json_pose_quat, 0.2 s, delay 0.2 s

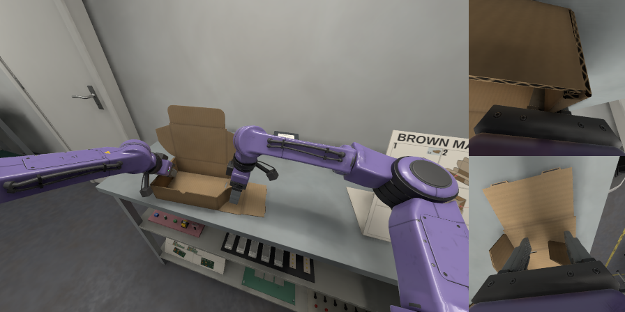R 489 -51 38, 5 15 -99, -95 32 0, 67. L 615 197 27, 55 -15 -82, 32 95 3, 14. Base. Camera 136 -9 456, 80 -8 -60, -10 -100 0
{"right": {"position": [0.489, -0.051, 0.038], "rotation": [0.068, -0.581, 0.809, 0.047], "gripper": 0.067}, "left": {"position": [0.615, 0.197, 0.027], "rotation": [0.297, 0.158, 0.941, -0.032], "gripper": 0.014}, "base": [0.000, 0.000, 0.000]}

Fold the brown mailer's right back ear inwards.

{"right": {"position": [0.523, -0.115, 0.036], "rotation": [0.192, -0.567, 0.789, 0.137], "gripper": 0.094}, "left": {"position": [0.616, 0.198, 0.025], "rotation": [0.304, 0.161, 0.939, -0.015], "gripper": 0.007}}
